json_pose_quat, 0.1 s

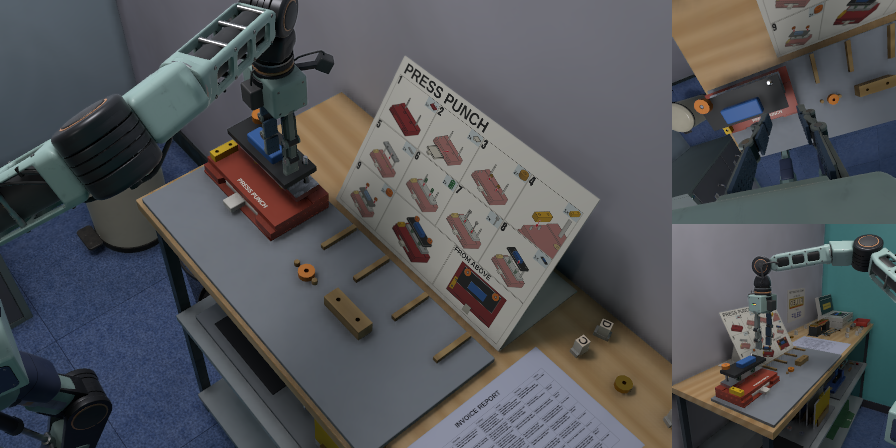R 592 51 178, 1 0 -100, 9 -100 0, 46. Base. Camera 210 -821 1117, 31 56 -76, 87 -49 0
{"arm": {"position": [0.592, 0.051, 0.178], "rotation": [0.001, -0.999, -0.046, -0.004], "gripper": 0.046}, "base": [0.000, 0.000, 0.000]}

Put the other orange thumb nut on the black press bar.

{"arm": {"position": [0.588, 0.032, 0.177], "rotation": [-0.002, -0.987, -0.163, -0.002]}}
